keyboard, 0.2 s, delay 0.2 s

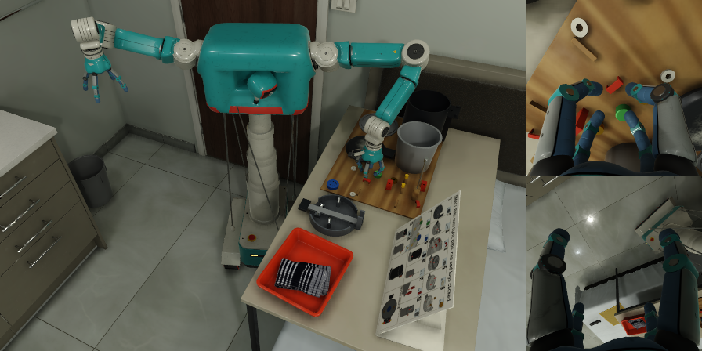R -578 790 1271, 0 100 0, 100 0 -10, 126, tips 0 -73 123, 72 0 123, 0 72 123, -72 0 123. L 377 1168 1215, 0 100 0, -88 0 47, 41, tips 0 27 123, 28 0 123, 0 -27 123, -28 0 123. Base. Camera 1239, -2 70 72, 100 3 0

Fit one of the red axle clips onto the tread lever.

L> f18 e1
